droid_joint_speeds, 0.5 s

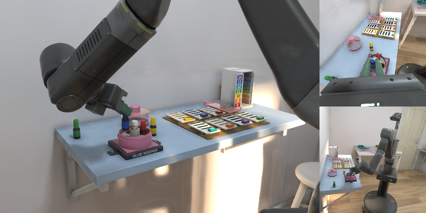R joints 19 47 86 -51 78 -45, 447 -361 115, -50 -63 -59, -78 62 0, 14. Torso joints 441. Camera 400 375 333, -6 -96 -27, -100 6 1

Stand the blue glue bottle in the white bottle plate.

[0.01, 0.09, 0.04, -0.03, -0.09, 0.11, 1.00, 0.000]
